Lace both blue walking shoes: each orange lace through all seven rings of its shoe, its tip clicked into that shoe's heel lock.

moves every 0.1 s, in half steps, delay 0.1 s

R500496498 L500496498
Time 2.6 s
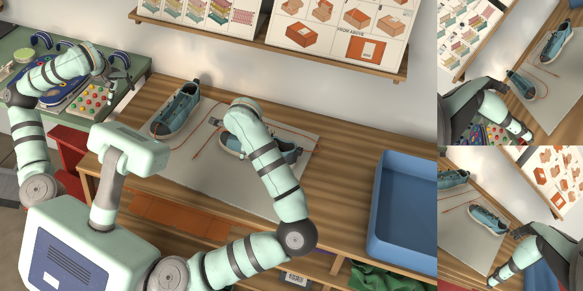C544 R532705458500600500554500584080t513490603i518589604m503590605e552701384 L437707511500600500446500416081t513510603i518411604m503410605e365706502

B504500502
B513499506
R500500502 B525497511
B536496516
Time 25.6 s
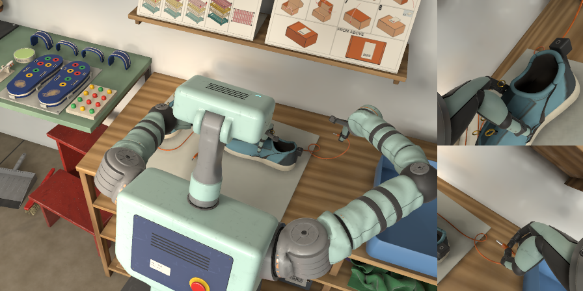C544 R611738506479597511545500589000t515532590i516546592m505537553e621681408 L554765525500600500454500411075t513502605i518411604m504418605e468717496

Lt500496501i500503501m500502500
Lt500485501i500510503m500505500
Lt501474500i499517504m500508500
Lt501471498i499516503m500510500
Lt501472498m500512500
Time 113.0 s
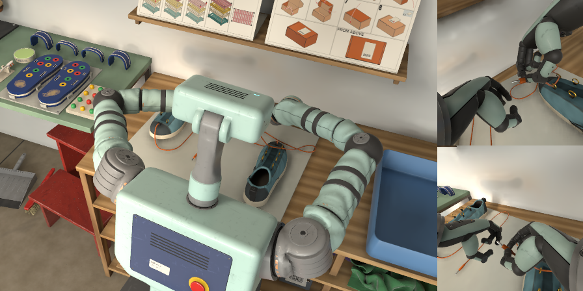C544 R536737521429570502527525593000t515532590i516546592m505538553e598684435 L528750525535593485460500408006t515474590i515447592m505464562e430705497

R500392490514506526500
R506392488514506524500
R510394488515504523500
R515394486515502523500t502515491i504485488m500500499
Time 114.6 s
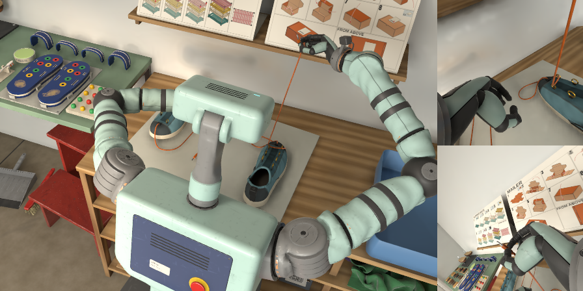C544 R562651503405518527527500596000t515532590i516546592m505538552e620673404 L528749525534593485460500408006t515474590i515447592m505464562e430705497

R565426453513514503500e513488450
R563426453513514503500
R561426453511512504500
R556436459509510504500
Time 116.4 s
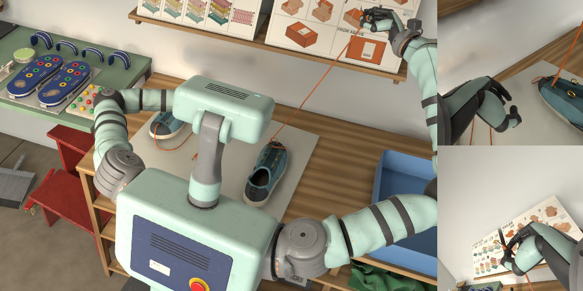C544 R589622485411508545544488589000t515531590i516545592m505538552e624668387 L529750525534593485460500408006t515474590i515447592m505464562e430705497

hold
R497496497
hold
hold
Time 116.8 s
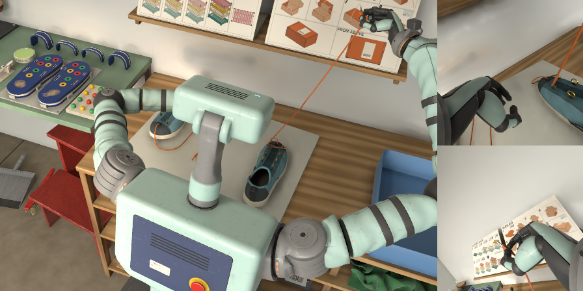C544 R589622485411508545544488589000t515531590i516545592m505538552e624668387 L529750525534593485460500408006t515474590i515447592m505464562e430705497

hold
hold
R512510489500502500500
R528526477500504498500
R545542461499506496500
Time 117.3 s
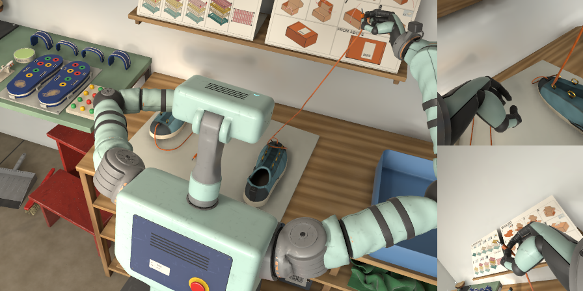C544 R591624484412509546545488589000t515531590i516545592m505538552e624668386 L528750525534593485460500408006t515474590i515447592m505464562e430705497

R555556453497510495500
R560566448492516490500
R558570448488520484500
R554574449485520481500
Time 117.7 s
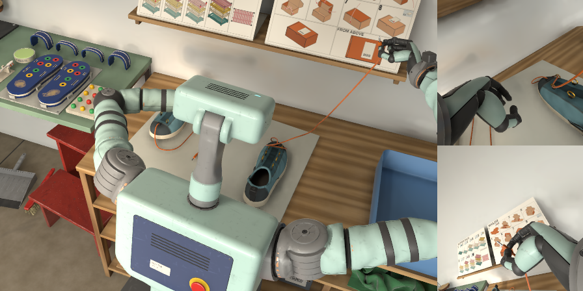C544 R604638474417516554553489584000t515531590i516545592m505538552e627673371 L529750525534593485460500408006t515474590i515447592m505464562e430705497

R551576452483520479500
R542584458481516478500
R531590464476508477500
R517596474472502476500
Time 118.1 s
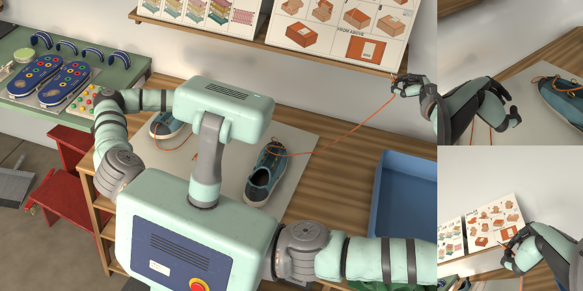C544 R615657465429535561562490578000t515531590i516545592m505538552e624674353 L529749525534593485460500408006t515474590i515447592m505464562e430705497

R506600482472500476500
R495602489470498476500
R487602495468494476500
R482602502470492478500
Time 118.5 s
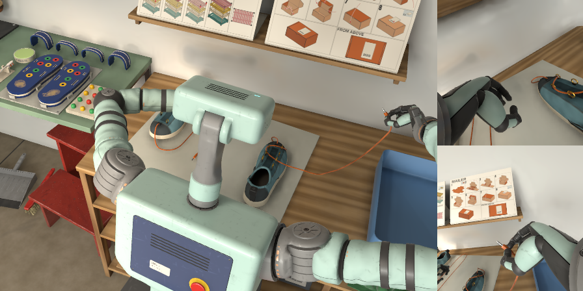C544 R616681461438560550561497579000t515531590i516545592m505538552e622673348 L529750525534593485460500408006t515474590i515447592m505464562e430705497

R479602507471492482500
R476600514472492484500
R472598521474490483500e521520555
R463596529474490485500
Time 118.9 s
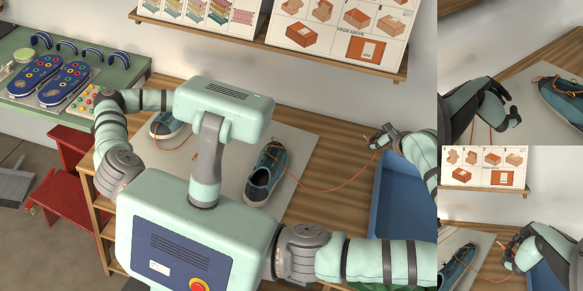C544 R612705463444577531555507583000t515531590i516545592m505538552e625676354 L529750525534593485460500408006t515474590i515447592m505464562e430705497

R457590538475492487500
R455586545477492489500
R452584550477490491500 L500498498
R449580555478490495500 L514502491499500504500
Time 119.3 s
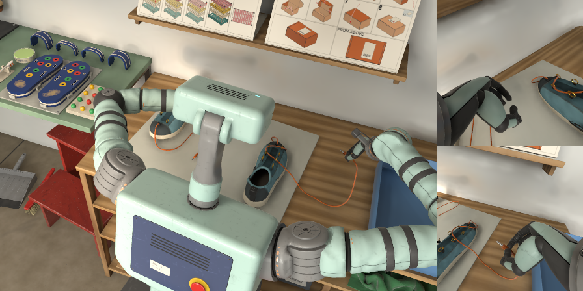C544 R603726472450585512550518585000t515531590i516545592m505538552e629682370 L529750525534593485460500408006t515474590i515447592m505464562e430706497

R449578557479490497500 L529506485500500508500
R449576557480488500500 L543508480501500512500
R448576559480486504500 L552510476502500516500
R446572559486486509500 L554510476500500516500
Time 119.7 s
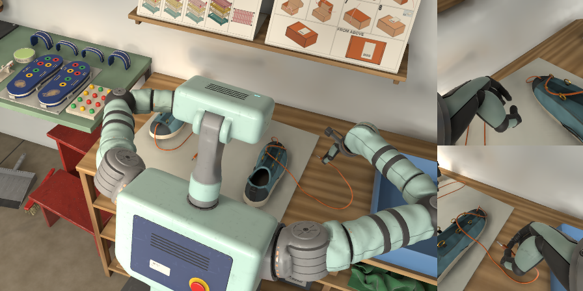C544 R592744484450586493542532585000t515531590i516545592m505538552e628691393 L536752522527595485460497408006t515474590i515447592m505464562e438706499

R444566560489486513500 L554510476500500516500
R447556555490488512500 L554510474502500516500
R453544547492490512500 L552510474502500516500
R463532537496494509500 L550510476502500516500
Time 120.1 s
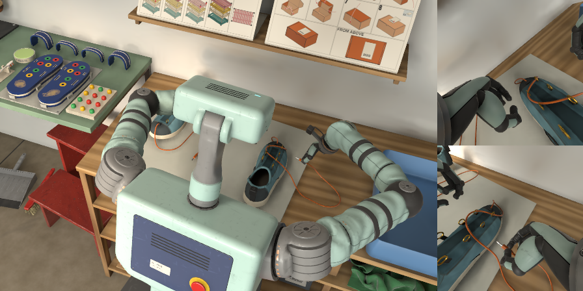C544 R580759497444580478530544585000t515531590i516545592m505538552e621702413 L548755517514598485461492408006t515474590i515447592m505464562e455706500

R469522527497496507500 L548510477501500514500
R474514522499498504500t501515491 L537506481500500510500
R477510517498498502500 L522502487501500506500
R478504513 L509498494501500504500
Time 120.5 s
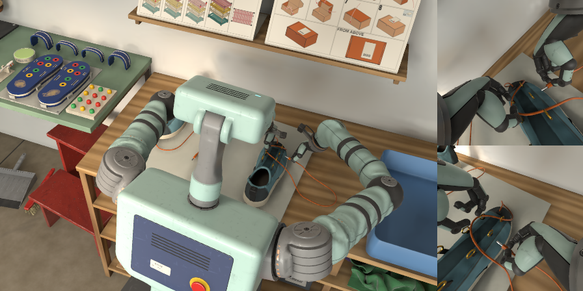C544 R574764503441576474525548584000t515531590i516545592m505538552e614708422 L557758512505599486462488408006t515474590i515447592m505464562e469706498

R480500511 L502498498
R487498505 L500498498
R494498499
hold
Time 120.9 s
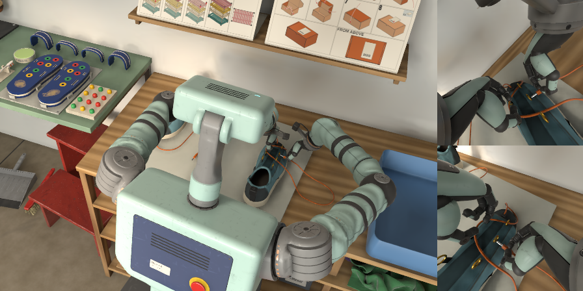C544 R571765505441576474524548584000t514531590i516545592m505538552e611709425 L558758512503599486462488408006t515474590i515447592m505464562e472705497

hold
R498496498 L498496498
hold
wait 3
R498496502500498500500 L502498498
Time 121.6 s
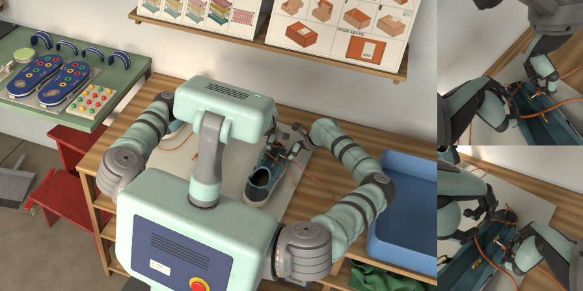C544 R571765505441576474524548584000t514531590i516545592m505538552e610709425 L558758512503599486462488408006t515474590i515447592m505464562e472705497

R499494504498496500500 L505498497
R493494506 L507500496
R487494505498500500500 L507500496
R488494503 L505498497
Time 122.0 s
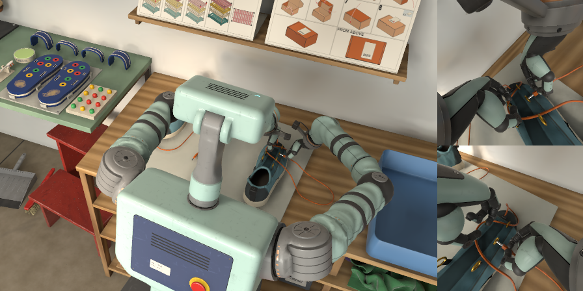C544 R570765506441575472523549584000t514531590i516545592m505538552e609710427 L559758512503599486462488408006t515474590i515447592m505464562e473706496

R490492500 L505498497
R494494499
R496496499 L502498498500498500500
hold
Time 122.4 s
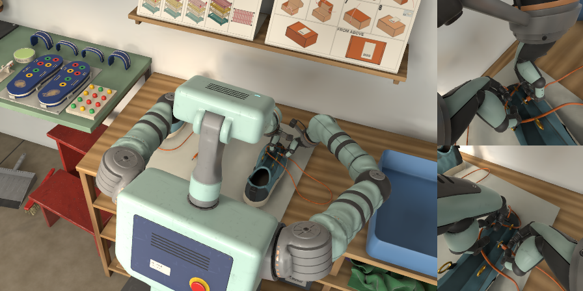C544 R569764507441575471523550584000t514531590i516545592m505538552e608709428 L561759512503599486462488408006t515474590i515447592m505464562e475706496

hold
hold
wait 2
R496496499500498502500 L499500496
R494494499500496502500 L501504494
